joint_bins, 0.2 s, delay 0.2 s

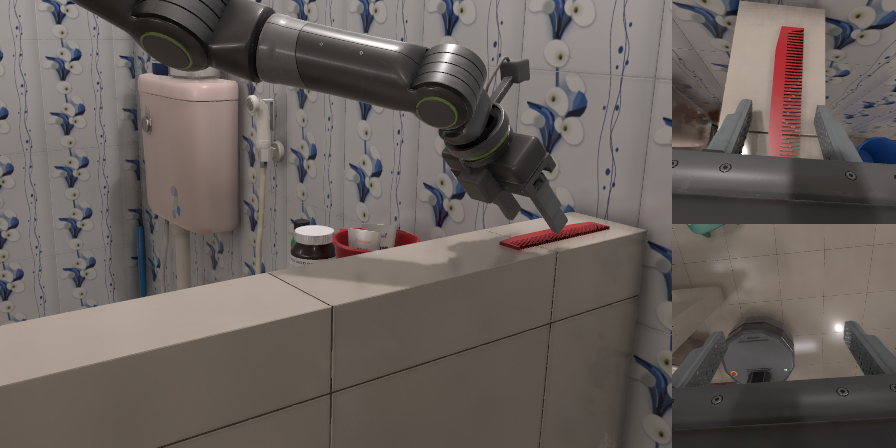R joints 48 11 68 13 -115 8, 642 -233 1099, 0 0 -100, 0 -100 0, 110. L joints 25 55 36 9 -58 -110, 443 839 1033, 0 70 -72, 100 0 0, 58. Torso joints 916. Camera 1009 156 1244, -79 56 -26, 58 82 1

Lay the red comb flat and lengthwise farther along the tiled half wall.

128 128 128 128 128 128 255 129 128 126 130 129 127 134 128
